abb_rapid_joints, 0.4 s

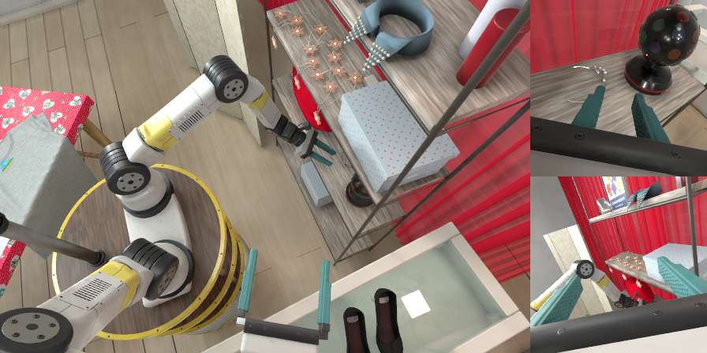R joints -41 -17 -86 104 59 98 75, 409 -318 689, 50 87 -7, 86 -50 -7, 110. L joints 10 66 -4 95 116 47 16, 758 92 88, 64 -58 -51, -67 -74 1, 41. Camera 378 -401 1240, 9 41 -91, 93 -36 -8
T_ROB_R: MoveAbsJ [-40.5,-16.7,-85.7,104.1,58.9,97.7,75.0], vmax, fine, tool0;
T_ROB_R: g_MoveTo 110.0;
T_ROB_L: MoveAbsJ [10.3,65.9,-4.2,95.1,115.6,46.6,15.6], vmax, fine, tool0;
T_ROB_L: g_MoveTo 40.9;

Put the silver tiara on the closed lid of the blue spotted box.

T_ROB_R: MoveAbsJ [-40.6,-16.8,-85.7,104.1,58.9,97.8,75.0], vmax, fine, tool0;
T_ROB_L: MoveAbsJ [10.2,69.0,-4.5,86.8,111.3,44.3,22.3], vmax, fine, tool0;
